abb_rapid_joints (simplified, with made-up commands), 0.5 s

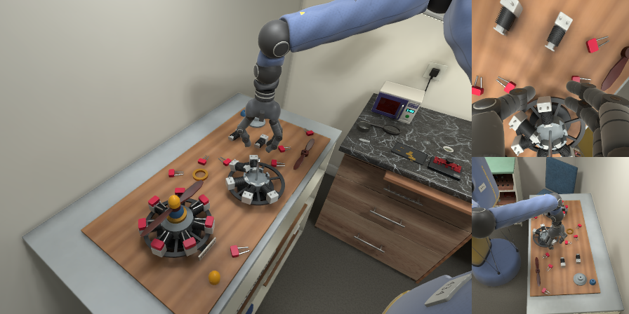R joints 120 44 -124 112 -70 15 -65, 716 -283 103, 0 1 -100, -77 -64 0, 51, tips 0 -37 176, 15 36 178, -15 36 178. Torso joints 637. Base. Camera 249 267 672, 54 -51 -66, -66 -75 4
MoveAbsJ [120.3,43.5,-124.5,112.0,-70.2,15.3,-65.3], v10, fine, tool0;
g_MoveTo 51.2;
Set_thumb [0.0,-37.4,176.5];
Set_index [15.2,36.3,177.9];
Set_middle [-15.2,36.2,177.6];
Set_torso [636.6];
Set_base [0.0,0.0,0.0];

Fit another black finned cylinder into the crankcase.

MoveAbsJ [118.4,45.7,-126.1,103.4,-71.1,15.1,-55.9], v200, fine, tool0;
g_MoveTo 51.7;
Set_index [15.2,36.4,177.8];
Set_middle [-15.2,36.4,177.5];
Set_base [0.1,0.0,0.0];
